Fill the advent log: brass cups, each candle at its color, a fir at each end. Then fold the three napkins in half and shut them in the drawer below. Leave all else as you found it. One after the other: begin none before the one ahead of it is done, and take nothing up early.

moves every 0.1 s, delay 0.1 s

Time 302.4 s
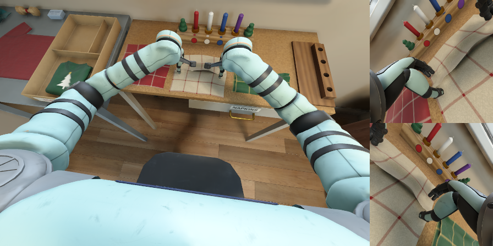C572 R537617349500600500517500598040t513513604i518565605m503566605e588589277 L493618355500600499489499401040t513487604i518435605m503433605e424585298 E507559

R498502502t500506499i500496499m500498499 L501503502t500499500i500501500m500500501
R499504502t500501500i500499500m500499500 L501504501t500494499i500504499m500502500
R499505501t500504500i500497500m500498500 L501504500t500499500i500501500
R500504500t501510498i500493499m500496499 L501503500t500497500i500503500
R500502500t500499500i500501500m500500501 L500502500t500491498i500506499m500504499
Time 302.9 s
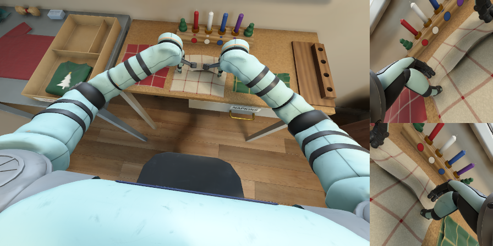C572 R536620350500600500517500599030t513519604i518561605m503562605e587590277 L493621356500600499488499401032t513482604i518439605m503437605e425585298 E507559

R500501499m500501500 L500501499t500501500i500499500m500501500
R500500499 L500501498
Rm500501500 Li500496501m500499501
L500501499
hold
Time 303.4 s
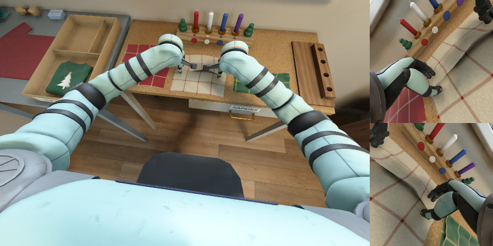C572 R536621350500600500517500599032t513517604i518562605m503562605e587590277 L493621357500600499489499401031t513482604i518440605m503438605e426586298 E507559

Li500496501
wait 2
Rt500505500i500495500m500494500 Lt500495500i500504500m500505500
Rt500510500i500490500m500490500 Lt500490500m500510500
Rt500503500i500498500m500499500 Lt500493500i500505500
R500499499t501507499i500496499m500498499 Lt500497500i500505500m501500500
Rt501509498i500495499m500497499 Lt500497500i500505500m500499499
Lt500499499i500501499m500503499
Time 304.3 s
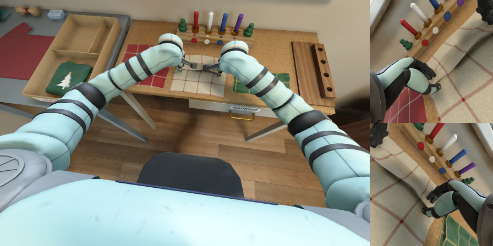C572 R536621350500600500517500599020t513523604i518556605m503557605e587590277 L493621357500600500489500401020t513476604i518445605m503441606e426585298 E507559

Lt500495498i500504498m500505499
Rt500504499i500498499m500498499 Lt500493498i500507498m500506499
Rt499495502i500501501m500499501
Rt499495502m500501501
Rt500499500i500499500m500499500
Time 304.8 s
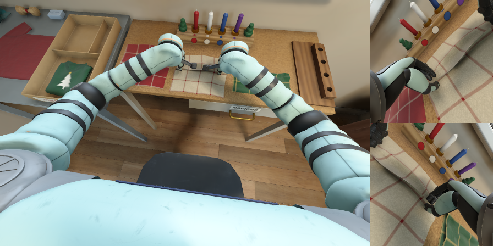C572 R536621350500600500517500599007t514532602i518551604m503553604e587590277 L493621357500600499489499401012t513469602i518445605m503445604e426586298 E507559

Rt500507498i500495498m500497499 L500498499500500500500t500498500m500501500
Li499506499
Lt500498500i500504499m500502500
hold
Lt500498500i500502500m500502500
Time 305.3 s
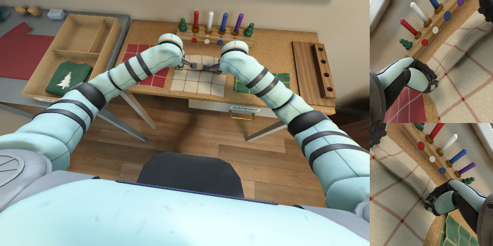C572 R536621350500600500517500599001t513535602i518547603m503550604e587590277 L493621357500600499489499401005t513466602i518452604m503447604e426585297 E507559

Ri500499501 Li500502500m500502500
hold
Rm500499500 Lt500498499i500502499m500502500
Rt501502500i499498499 Lt500498499i500502499
Rm500498500 Lm500502500
Ri500498499
Ri500497499 Li500501500
Rt501503499 Lt500499500
hold
Li500502500
R500497499 L500498499t500498500
R500496499 L500496499
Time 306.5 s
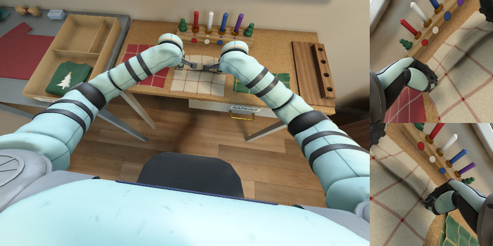C572 R536621350500600500517500599000t513536602i518547604m503548604e587590277 L493621357500600499489499401000t513464602i518454604m503451604e426585298 E507559

R500494499 L500494499i499502499m500501500
R500493498 L499493498t500497499i499503499
R500492498 L499492498
R500491499 L500491498m500501500
R500492499 L501492498t500502502i501501501m500503501
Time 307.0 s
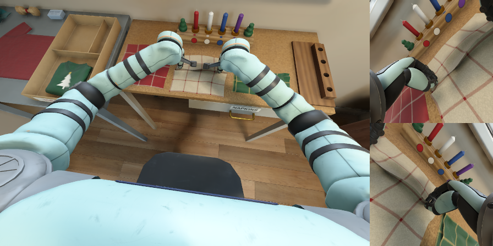C572 R536619350500600500517500599000t513536602i518547604m503548604e587590277 L493619357500600499489499401000t513464602i517455604m503452604e425585298 E507559

L500495499
Lt500501502i500502501m500503501
Lt500499500i500503500m500502500
R500498499 Lt500501500i500501500m500499500
R500496499 L500498498t500506500i500495500m500493500
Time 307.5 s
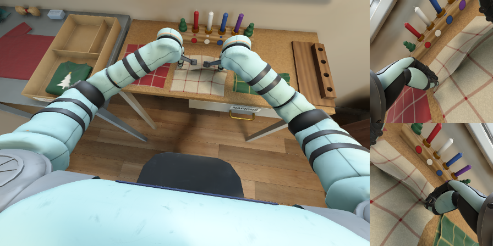C572 R536617350500600500517500599000t513536602i518547604m503548604e587589278 L493617357500600499489499401000t512466604i518456605m503456605e425584298 E507559

R500495499 L501497498t500513500i500489500m500488500
R500493499 L501496498t500515500i500485500m500488500
R500492499 L501496498i500488500m500490500
R500491499 L501495498
R500490499 L501495498i500497500
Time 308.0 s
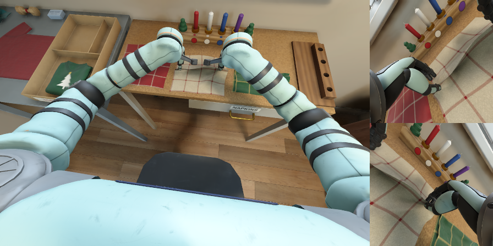C572 R537615350500600500517500599000t513536602i518547604m503548604e587589278 L494616356500600499489499401024t512479604i518443605m503443605e426584298 E507559

R500490499 L501495498
R500491499 L501495498501500500500
R500492499 L501496498
R499493499 L501497498
R499495499 L501497498
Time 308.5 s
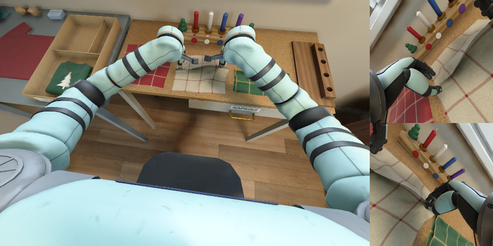C572 R537611350500600500517500599000t513536602i518547604m503548604e587587279 L494614356500600500489500401029t512482604i518440605m503440605e426584299 E507559

hold
hold
R500497498500499500500 L500498499500501500500
R500495498 L501498498
R500494499500499500500 L502498498500502500500
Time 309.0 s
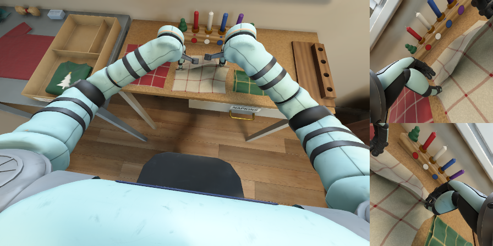C572 R536609350500600500516500599000t513536602i518547604m503548604e587587279 L495614355500600500488500401029t512482604i518440605m503440605e426584299 E507559

R499494499 L503499498500503500500
R499493499500499500500 L504499498500503500500
R499492499500498500500 L504498498500503500500
R499491499500498500500 L504498498500503500500
R499491499500498500500 L504499498500503500500
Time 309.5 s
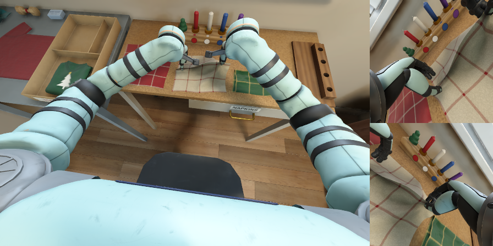C572 R536606350500600500514500599000t513536602i518547604m503548604e587586280 L497614355500600500483500402029t512482604i518440605m503440605e426584299 E507559

R500493499 L503499498500503500500
R500494499500499500500 L502498498500502499500
L501498498500502500500
R500497499 L501498499
hold
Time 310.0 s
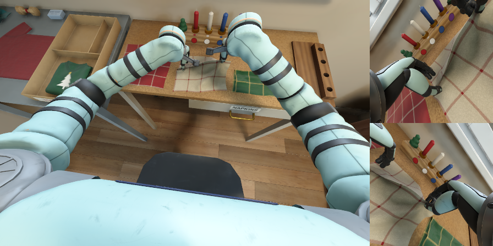C572 R536604350500600500512500599000t513536602i518547604m503548604e587585281 L498614355500600500478500402029t512482604i518440605m503440605e427583299 E507559

R500498499
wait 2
L499500499
L498502499
L497504500
L497505500
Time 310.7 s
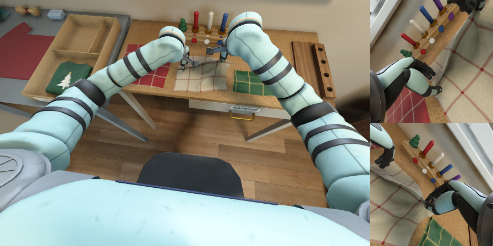C572 R536604350500600500512500599000t513536602i518547604m503548604e587585281 L498615355500600500478500402029t512482604i518440605m503440605e426584299 E507559

L498507500
L500508499
L500507499
L500505499
L500503499
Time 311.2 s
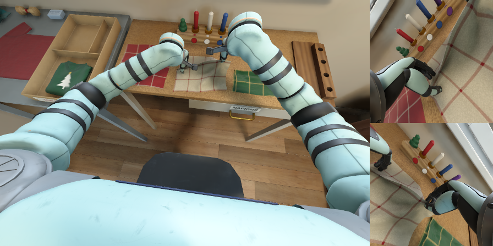C572 R536604350500600500512500599000t513536602i518547604m503548604e587585281 L497620355500600500478500402029t512482604i518440605m503440605e426585298 E507559

L500501499
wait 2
Lt500497500i500503500m500503500
Lt500495500i500505500m500505500
Li500505500
Lt500496500i500505500m500505500
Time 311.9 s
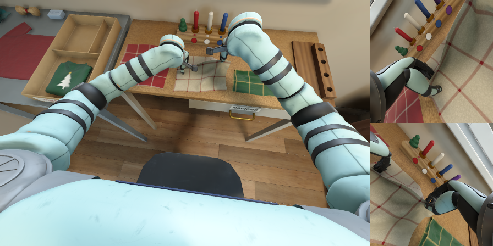C572 R536604350500600500512500599000t513536602i518547604m503548604e587585281 L497621355500600500478500402025t512480604i518442605m503442605e426586298 E507559

Lt500496500i500505500m500505500
Lt500496500i500505500m500505500
Lt500496500i500506500m500505500
Lt500496500i500506500m500505500
Lt500496500i500506500m500505500
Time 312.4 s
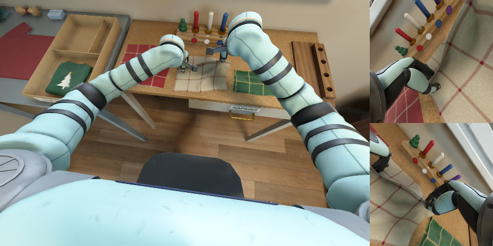C572 R536604350500600500512500599000t513536602i518547604m503548604e587585281 L497621355500600500478500402012t513474604i518450606m503450605e426586298 E507559

Lt500496500i500506500m500505500
Lt500496500i500506499m500505500
Lt500496500i500507498m500505500
Lt500495500i500506498m500506500
Lt500494500m500506500
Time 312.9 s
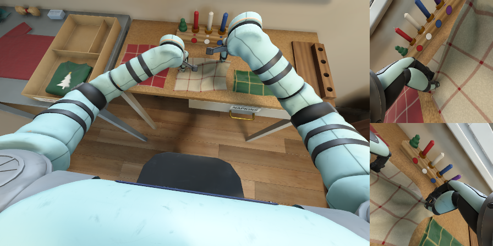C572 R536604350500600500512500599000t513536602i518547604m503548604e587585281 L497621355500600500478500402000t513470605i518458605m503456606e426586298 E507559

Lt500497499i499501500m500502499
Lt501491497i499505498m501504497
Lt501486495i498509496m501506496
Lt501485495
hold
hold
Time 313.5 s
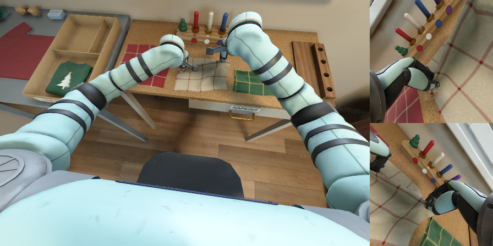C572 R536604350500600500512500599000t513536602i518547604m503548604e587585281 L497621355500600500478500402000t512469605i517458605m503458606e426586298 E507559

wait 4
R500496498500499500500 L499496499
R500494498 L499492499
R500492497500498500500 L498487499
R501490496 L498485499501499499500
R501488495500498500500 L498483499
R500487494500498499500 L498481498
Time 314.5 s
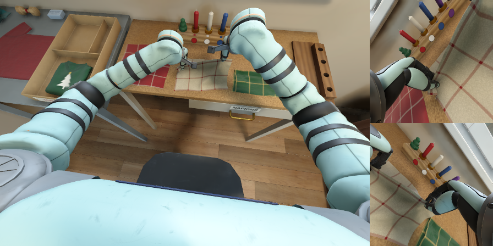C572 R536601349500600500509500600000t513536602i518547604m503548604e588584281 L496616355500600500479500402000t512469605i517458605m503458606e425585298 E507559

R500487494500498500500 L498480498
R500487494500499500500 L498480498
R500488493 L498481497500499500500
R500488493 L498481497
R500489493 L498481496
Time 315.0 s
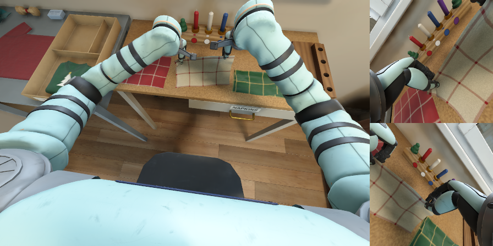C572 R536595346500600500507500600000t513536602i518547604m503548604e589582282 L495607354501600501479501402000t512469605i517458605m503458606e424581300 E507559

R499489492 L499481494
R499490491 L499481494e499490506
R499491490 L499482494
R499492490 L499482492
R498492489 L499483491
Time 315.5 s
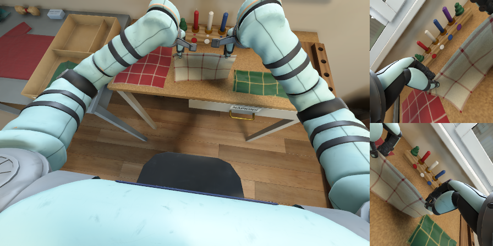C572 R536590342500600500507500600000t513536602i518547604m503548604e589581283 L495597352501600501480501402000t512469605i517458605m503458606e423576302 E507559

R498493488 L499484489
R499494488 L498486488
R499495488 L498488486
R498496487 L498490484
R498496487 L498492483
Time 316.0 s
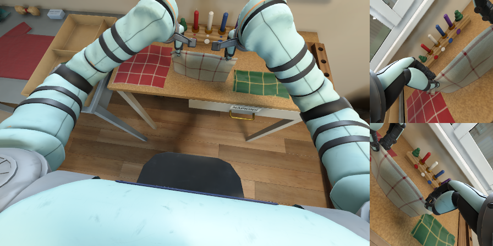C572 R535587336500600500507500600000t513536602i518547604m503548604e591580283 L494589346501600501480501402000t512469605i517458605m503458606e422573304 E507559

R499497487 L498493483
R498498487 L498494482
R498498488 L498496482
R499498489 L498497485
R499498491 L499498488
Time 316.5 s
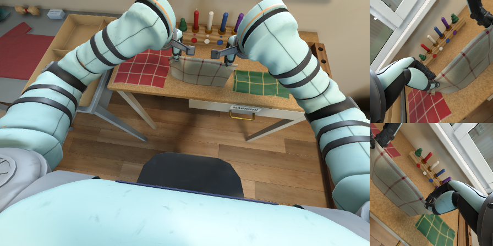C572 R534587330500600500507500600000t513536602i518547604m503548604e593579282 L493587337501600501480501402000t512469605i517458605m503458606e419571304 E507559

R499498494 L499499491
R500498496e503496500 L499499494
Re503496500 L500498497
hold
hold
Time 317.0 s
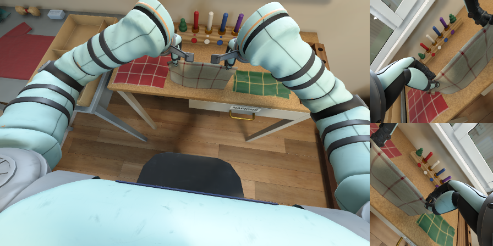C572 R534587327500600500507500600000t513536602i518547604m503548604e595577282 L492587333500600501480501402000t512469605i517458605m503458606e418570304 E507559

hold
hold
hold
R500501499 L500501499
R500504499 L500504499
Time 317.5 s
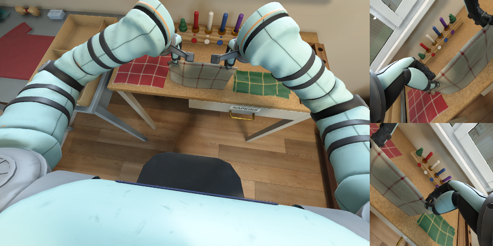C572 R534587327500600500507500600000t513536602i518547604m503548604e595577282 L492587333500600501480501402000t512469605i517458605m503458606e418570304 E507559

R500506500 L500507500
R501509501 L501509500
R502511504 L501512501
R502512506499500500500 L501514502e502515493
R501512508498499500500 L501514504499500500500
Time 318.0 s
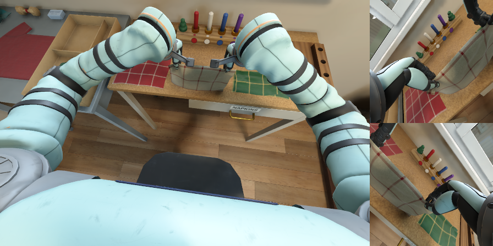C572 R535592329500600500507500600000t513536602i518547604m503548604e594581280 L493592334500600500480501402000t512469605i517458605m503458606e418574302 E507559

R501511511498499500500 L501512507
R502510512498500500500 L501510509498500501500
R502510512498501501500 L501509511497500501500
R502510512497500501500 L502509513497500501500
R502510512496500500500 L502510513497500500500
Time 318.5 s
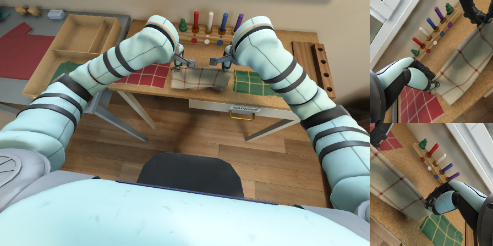C572 R535599335500600495507505600000t513536602i518547604m503548604e593584279 L493599339499600497480497402000t512469605i517458605m503458606e420579300 E507559

R502509513496500500500 L502509512497500500500
R501509513497500500500 L501509512496500501500
R501509513497500501500 L501509512496500501500
R502510513496500501500 L502510512496500501500
R502510512496500500500 L502510513496500501500
